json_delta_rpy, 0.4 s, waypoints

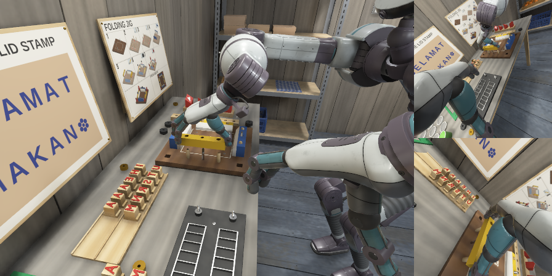R 807 61 101, -6 -23 -97, 95 -31 1, 119, tips 20 -25 145, 30 130 150, 6 139 151. L 711 488 212, 0 0 -100, -50 87 0, 119, tips 21 35 140, 30 -151 139, 6 -151 141. Camera 893 695 479, -14 -86 -50, -99 15 1

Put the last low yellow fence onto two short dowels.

{"right": {"position": {"x": -6.7, "y": -10.6, "z": -10.8}, "rotation": {"roll": -0.8, "pitch": 0.9, "yaw": -1.9}, "thumb": {"thumb_x": -2.2, "thumb_y": 3.3, "thumb_z": 0.7}, "index": {"index_x": -0.9, "index_y": 0.5, "index_z": -0.2}, "middle": {"middle_x": 1.5, "middle_y": -14.5, "middle_z": 2.2}}, "left": {"position": {"x": 0.6, "y": 0.7, "z": -0.7}, "thumb": {"thumb_x": 0.0, "thumb_y": -0.1, "thumb_z": 0.0}, "index": {"index_x": -0.1, "index_y": 0.0, "index_z": 0.0}, "middle": {"middle_x": 0.0, "middle_y": 0.0, "middle_z": 0.1}}}
